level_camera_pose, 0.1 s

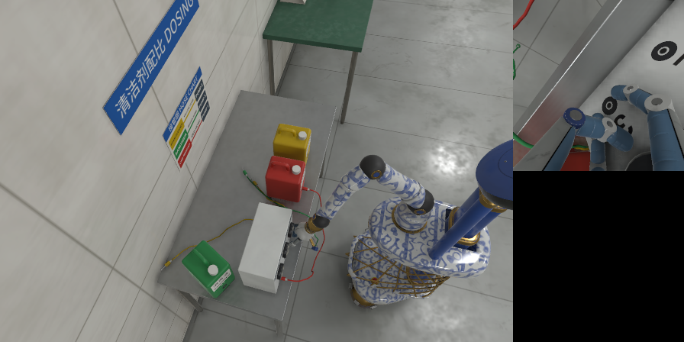R 59 1700 659, -43 90 2, -90 -43 7, 38, tips 0 29 102, 23 13 147, -22 12 143. Base. Camera 2559, -6 85 53, 100 8 0
R515925415457590502410457507038t500500500i500500500m500500500 B500500500

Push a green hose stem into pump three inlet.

R514925415457590502410457506053i505503500m488516502
